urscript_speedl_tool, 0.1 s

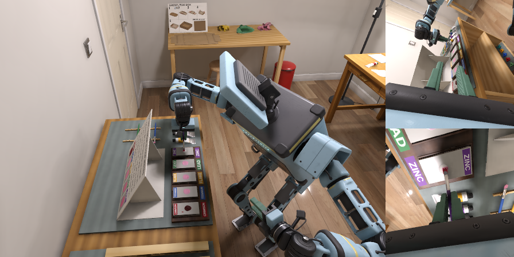R -59 874 1012, -2 98 18, -100 0 -7, 8. L 209 780 538, -42 21 88, 22 97 -12, 28. Base. Camera 972, -1 63 78, 100 1 0

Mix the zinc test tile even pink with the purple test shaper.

speedl(in_tool([0.016, -0.015, -0.004, 0.00, 0.00, 0.00]), a=5) # right
rq_move(239) # right
speedl(in_tool([0.000, 0.000, 0.000, 0.00, 0.00, 0.00]), a=5) # left
rq_move(190) # left
set_base([0.000, 0.000, 0.00])
